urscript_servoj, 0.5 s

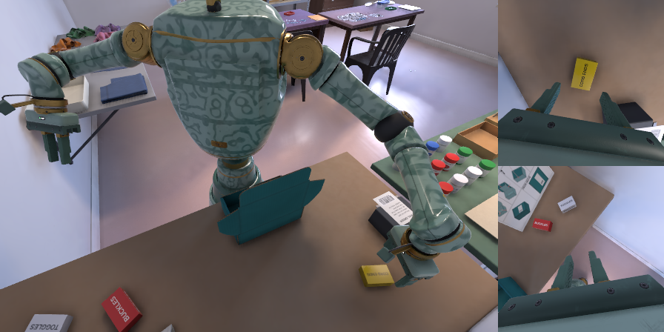R joints 37 75 -23 136 100 -106 83, 417 -338 313, 49 0 -87, 0 -100 -1, 30. L joints 21 61 -15 77 96 -106 -44, 404 562 100, -1 1 -100, -96 -28 1, 74. Torso joints 378. Base. Camera 707 262 723, -66 -18 -72, -24 97 -2
servoj([0.6507, 1.3141, -0.3927, 2.3691, 1.7370, -1.8459, 1.4544]) # right
rq_move(186) # right
servoj([0.3673, 1.0731, -0.2572, 1.3510, 1.6671, -1.8542, -0.7699]) # left
rq_move(83) # left
set_torso([0.378])
set_base([0.000, 0.000, 0.0000])

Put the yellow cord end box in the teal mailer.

servoj([0.3612, 0.9739, -0.2777, 1.2144, 1.5284, -1.7177, -0.9130]) # left
set_base([0.000, 0.000, -0.0002])
